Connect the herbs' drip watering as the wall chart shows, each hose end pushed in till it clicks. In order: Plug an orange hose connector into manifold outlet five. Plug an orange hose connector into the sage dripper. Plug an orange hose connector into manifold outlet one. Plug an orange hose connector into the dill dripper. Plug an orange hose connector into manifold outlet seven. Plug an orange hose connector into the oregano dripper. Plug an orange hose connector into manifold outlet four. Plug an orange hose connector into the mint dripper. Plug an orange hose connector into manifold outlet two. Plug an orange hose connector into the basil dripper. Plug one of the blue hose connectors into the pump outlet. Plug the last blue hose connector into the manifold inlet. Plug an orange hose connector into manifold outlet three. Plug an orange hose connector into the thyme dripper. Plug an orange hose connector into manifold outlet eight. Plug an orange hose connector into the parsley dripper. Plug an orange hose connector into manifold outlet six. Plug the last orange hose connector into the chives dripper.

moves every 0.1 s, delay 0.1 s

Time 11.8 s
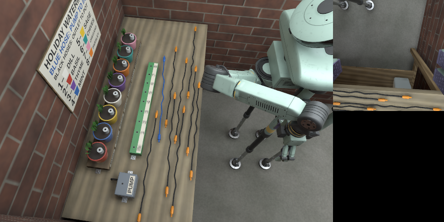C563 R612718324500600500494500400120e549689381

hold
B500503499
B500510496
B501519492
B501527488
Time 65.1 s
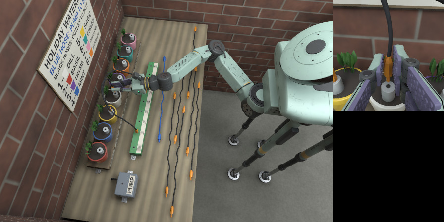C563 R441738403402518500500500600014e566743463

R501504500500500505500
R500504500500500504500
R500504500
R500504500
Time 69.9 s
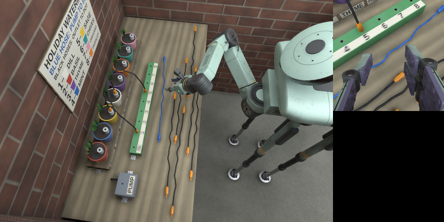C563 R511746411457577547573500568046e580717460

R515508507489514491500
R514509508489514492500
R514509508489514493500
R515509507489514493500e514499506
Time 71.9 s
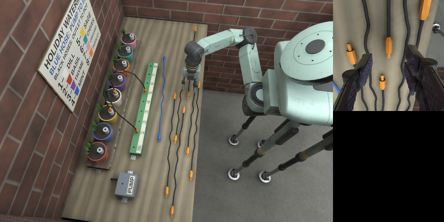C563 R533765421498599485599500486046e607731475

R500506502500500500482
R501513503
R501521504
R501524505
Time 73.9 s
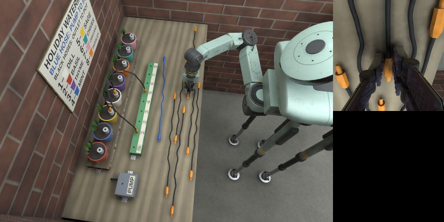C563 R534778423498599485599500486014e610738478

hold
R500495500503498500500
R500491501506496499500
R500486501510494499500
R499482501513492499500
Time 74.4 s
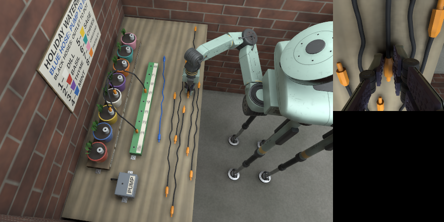C563 R534776423499600491599500490014e608733476

R497480502515491499500
R494481503516490500500e482477488
R492484503516490500500e483480488
R490486504516490501500
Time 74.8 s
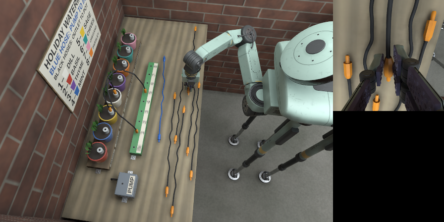C563 R532768424500600509600500502014e603725472

R487488504515490502500
R485489505515490502500
R483491505516490503500
R482492505516490504500
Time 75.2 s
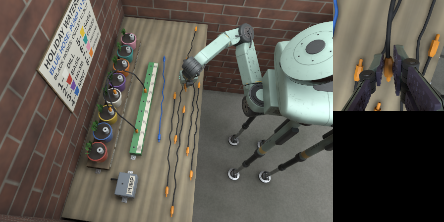C563 R527763426495595531599500516014e596717466

R480493506516489504500
R478495507515490505500e486499495
R477495506515490506500e483507499
R477496506515490506500e487504498
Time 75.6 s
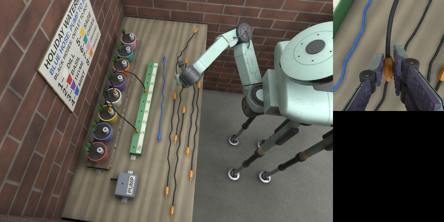C563 R518760428484585551595500531014e591713462

R478495506515490506500
R478495506514489507500
R477496507513489508500e495504501
R477496508514490508500e492512505
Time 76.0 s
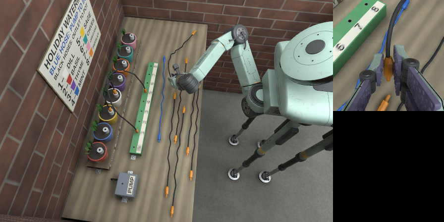C563 R509758431468570564589499545014e587713460

R477498507513490509500e495510504
R477499508513490509500e497511505
R476499511513490510500e498517509
R475501512513489510500e499523513
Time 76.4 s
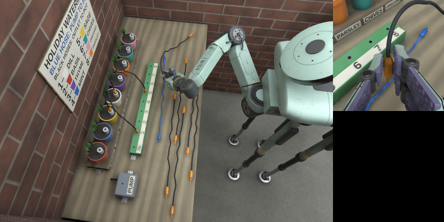C563 R499757434451552570582500557014e584717462

R475503514512489510500e502524514
R476504515511490511500e506517511
R477506516511490511500
R478507516510491510500
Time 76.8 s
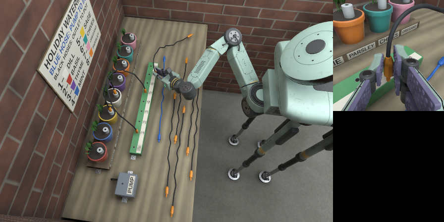C563 R487758441433528569571500570014e585727468

R483505513507493508500
R489504509504495505500
R495503505502497503500
hold
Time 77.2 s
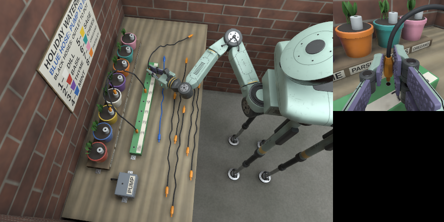C563 R480760445425515564565499576014e587729469

hold
hold
hold
hold
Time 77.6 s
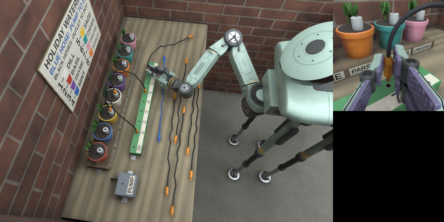C563 R480760446424514564564500577014e588729470

R500503500
R500506500
R500507500
R500506500
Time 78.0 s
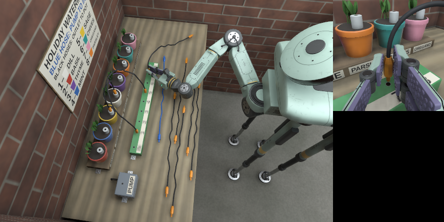C563 R480762446424514564564500577014e587731470

R500508500
R500509500
R500511500
R500513500500500499500
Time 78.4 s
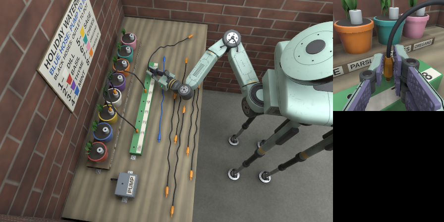C563 R480764446424513564564500576014e586732470

R500512501
R499513501498500497500
R498511501497500496500
R499507501497500495500
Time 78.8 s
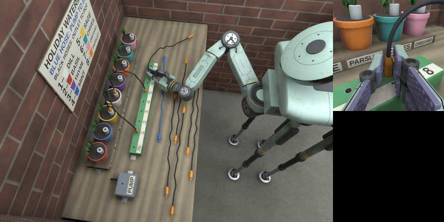C563 R480766446424513564564500576014e585734471

R499503501498500497500e502496499
R500500500500500500500e501495499
R500499500
hold
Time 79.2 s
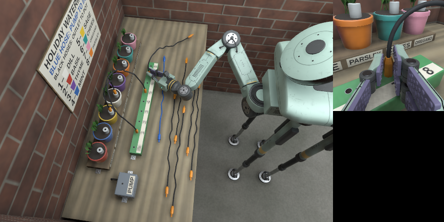C563 R480766446424514564564499577014e586732470

hold
hold
R500499500500500501514
hold
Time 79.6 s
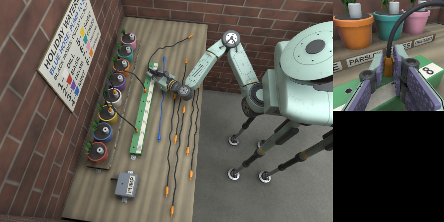C563 R480766446424515564564499576014e586732470

hold
R500500500
hold
hold
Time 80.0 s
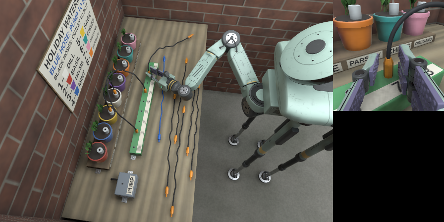C563 R480766446424514564564500576028e586732470

R501500499
R507498494500499498500
R515496487498498497500
R524493480495496493500
R528492476492494490500
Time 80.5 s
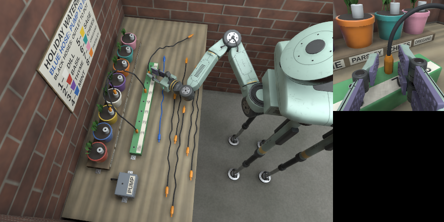C563 R483765443424517562563500577028e588731470

R528491476491493487500
R522493481491492486518e522509509
R518495487490491485500e523515511
R516497494491491485500e524511509
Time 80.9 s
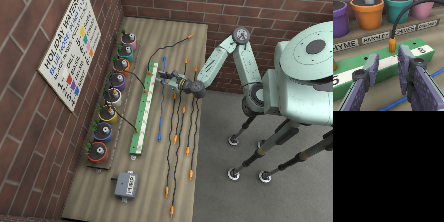C563 R495762433423540549554499584029e600732474

R516496502492490485500
R516498510492490485500
R516498519492490485500
R516498525494489486500
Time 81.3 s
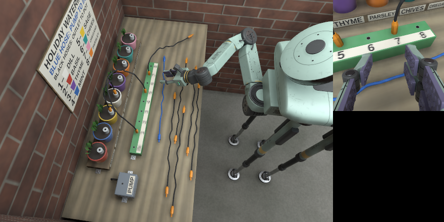C563 R502760434427559535543499590046e609734476

R517498531495489486500
R517499536495489485500
R516500540495489485500
R517500545496488485500
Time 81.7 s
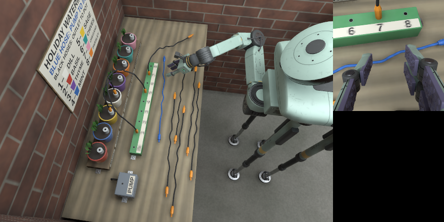C563 R509760446438576518528499596046e622740478

R518500546498487486500
R518500546499487486500
R517500546499488486500
R518500547500487486500
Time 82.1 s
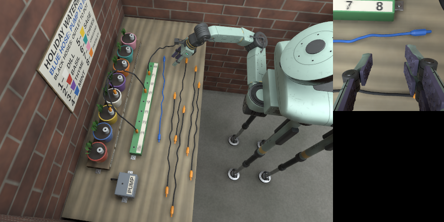C563 R518760468455589503507500600046e625743479

R518500546501487486500
R517500547502487486500
R517500547503486487500e487480496
R518500548504486488500e487478495
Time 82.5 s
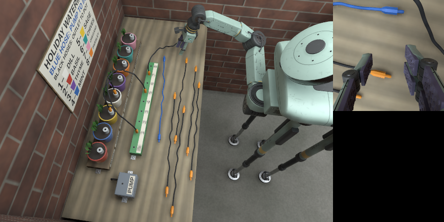C563 R524759486472596496489501599046e622741478

R518499548504485488500
R517500546505485488500
R516501546505485489500
R516501543506485490500
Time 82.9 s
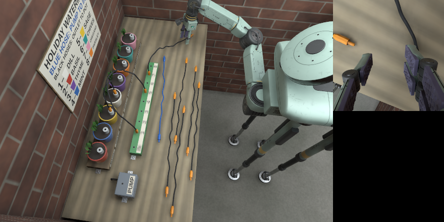C563 R532759506490599495468501595046e615734477

R514503540507484490500
R513504536507484490500
R510507528507485491500
R507509522507485492500
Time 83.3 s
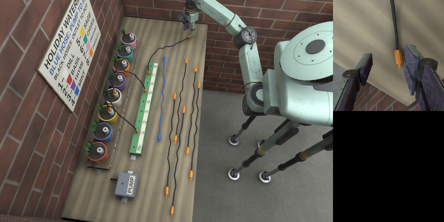C563 R538760523504600501447501585046e606731475

R503509512506488494500
R501507504504493497500
R500504501502497499500
hold
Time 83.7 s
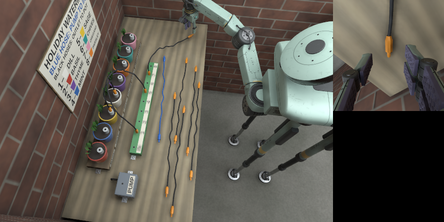C563 R541764528511599510433500574046e605732475

hold
hold
R499506499501500500482
R497513497
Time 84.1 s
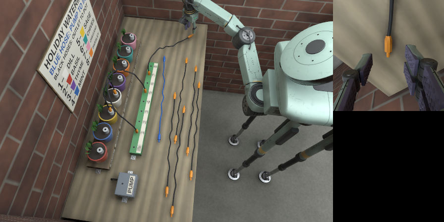C563 R540765529511599511433500574045e606732475

R496522496500501500500
R496525496
R497522497e504506503
R498517498e505499500
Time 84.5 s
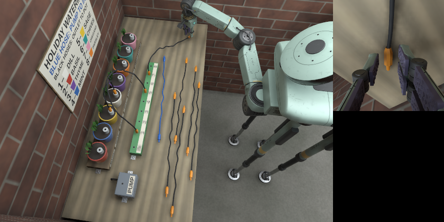C563 R539774527512599511434500575028e607736477

R500510500e503497500
R500507500
hold
hold
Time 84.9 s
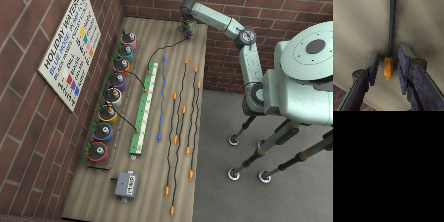C563 R539778527512599511434500575028e609736477

R500500500500500500472
hold
hold
hold
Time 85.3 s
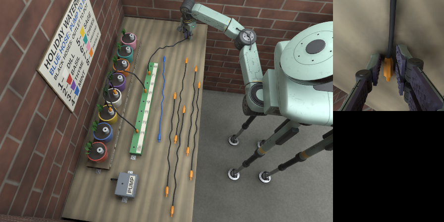C563 R539778527512599511434500575015e609736477

hold
hold
hold
hold
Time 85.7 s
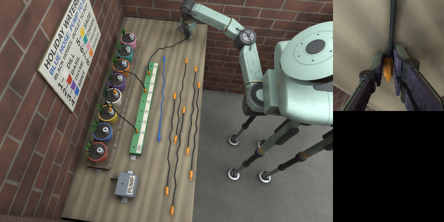C563 R539778527512599511434500575014e609736477

hold
hold
R500490500498502502500
R500480499496505504500
R498468498494508507500
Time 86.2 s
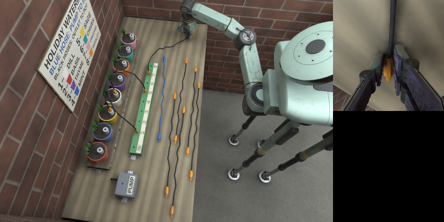C563 R539775527510599508435500576014e608735476

R496462497493511510500
R492459495492512512500
R488463492492511512500
R482465489492510513500
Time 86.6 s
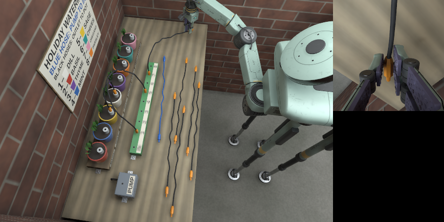C563 R536760525495600497448500585014e605730474

R480470488493510514500
R476473485493510515500
R473476483493509516500
R469479481493509516500
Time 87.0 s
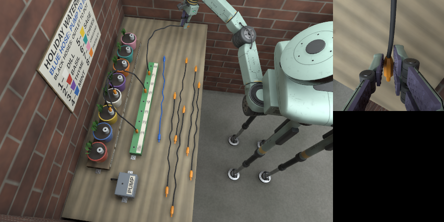C563 R527747519474596489461500592014e605728474

R468483481494509516500
R466485480495508517500
R466485481495508518500
R465486482495507518500
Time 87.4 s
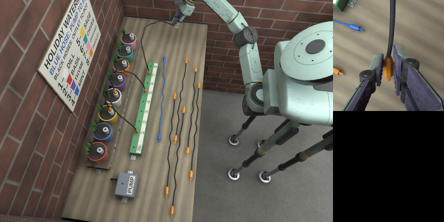C563 R515740512454588487472500596014e608730475

R466489485496507518500
R465491487496507518500
R465492489497506518500
R463494491497506519500
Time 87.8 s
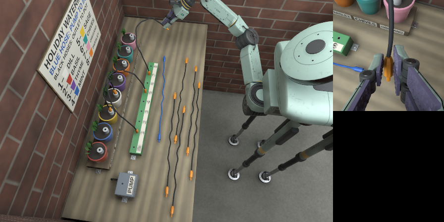C563 R498735505429570488483500599014e611738478

R463496493498506519500
R461499496498505519500
R460501498498505519500
R459503500499505519500
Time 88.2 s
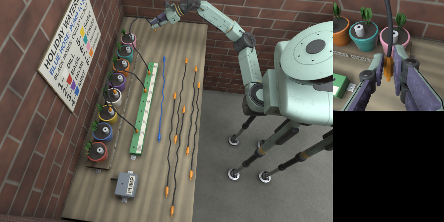C563 R484733502414551492490500600014e610746479

R458505501500505519500
R455509500500505518500
R456511500500505516500
R465511500500503512500
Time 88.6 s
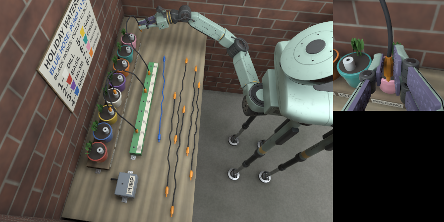C563 R466735502404526497497500600014e603757480

R477509501501502507500
R489505501
hold
hold
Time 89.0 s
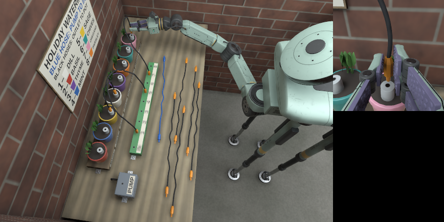C563 R455738502401515500500500600014e596763478

hold
hold
R499504499
R499508499
R500508499
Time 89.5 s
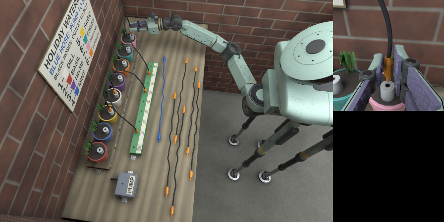C563 R455738502401515500500500600014e596763478

R500507500499500500500
R500507500
R500509500
R500511499
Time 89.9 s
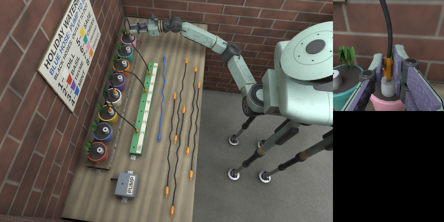C563 R455741502401515500500500600014e597765479

R499513500
R499513500
R498514500500500497500
R498513500500500495500
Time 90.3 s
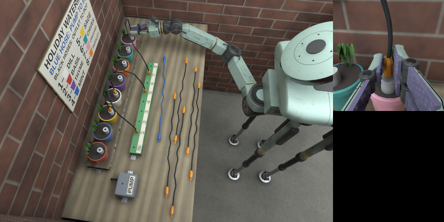C563 R455744502401513501501500600014e597768479

R498508500500500495500
R499504500500499497500
R500500500499499500500
R500499500
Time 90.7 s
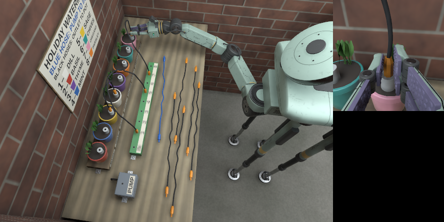C563 R455744502401516500500500600014e597767479

R500499500500500500500
hold
hold
R500499500500500501514
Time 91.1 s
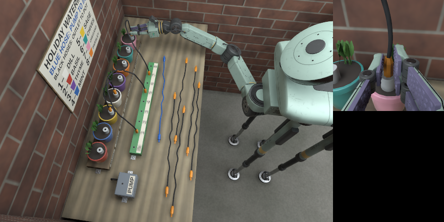C563 R455744502401516500500500600014e597767479

hold
hold
hold
hold
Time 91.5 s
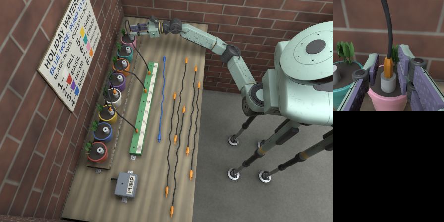C563 R455744502401515500500500600028e597767478

hold
R505500499
R515499499500500499500
R528498500500499499500
R541497501500498498500
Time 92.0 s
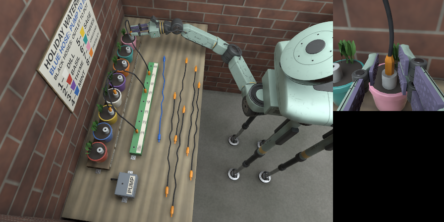C563 R459744502401516500500500600028e603768480

R550497501500498498500
R555495500500497497500
R556495499500495495500
R556495499500493493500
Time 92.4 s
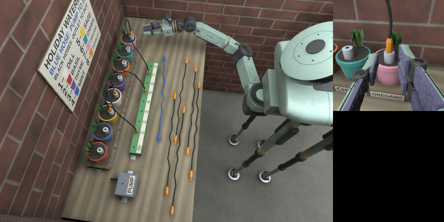C563 R481742502402519497497500600028e621770480

R551495499501491491500
R548494500502489488500
R539494498502486487500
R527495495502486486500
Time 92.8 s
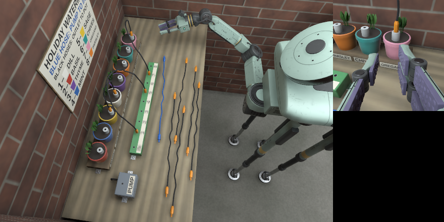C563 R502740502407533485484499599028e630766480

R518497490503486486518
R515499484504486486500
R511502479505486486500
R508504474506486487500
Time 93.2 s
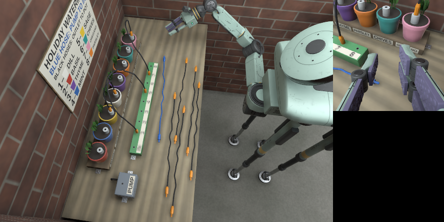C563 R510739497420551470465500594037e626756480

R506506470506487487500
R505507467507487487500
R503508464507486488500
R502509462508486488500
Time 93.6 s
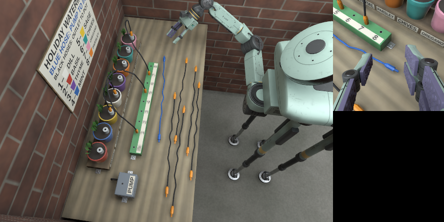C563 R513742484438568462447500585046e621748480

R501510461508487488500
R501510459509487489500
R501510459509487489500
R501510460510487490500
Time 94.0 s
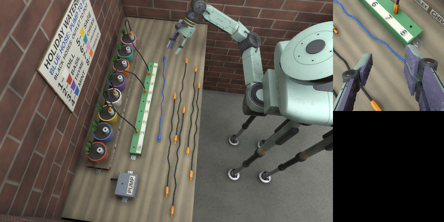C563 R513746467457582461432500573046e615742479

R500510460510486490500
R500509461510487491500
R501509460511487492500e481480492
R501510460512487492500
